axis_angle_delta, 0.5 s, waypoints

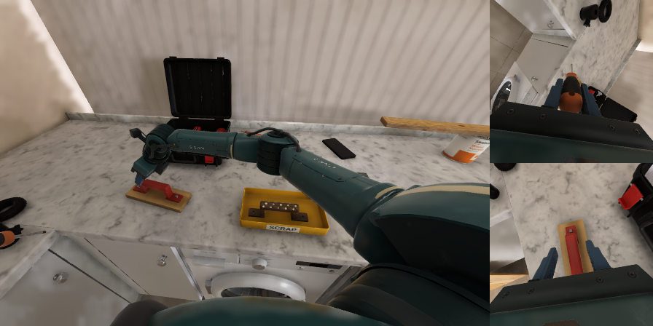R 649 50 106, 42 42 -80, 70 -71 -1, 54. L 420 271 248, 64 0 -77, 76 -10 64, 32. Base. Head -28 39. Camera 104 -40 521, 68 -36 -64, -47 -88 0

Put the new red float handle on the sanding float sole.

right position: 0.0 0.0 1.4; rotation: -0.40 0.85 0.34 0.2
left position: 0.0 0.0 0.0; gripper: 0.0
base: 0.0 0.0 0.0
head: 0.3 0.0
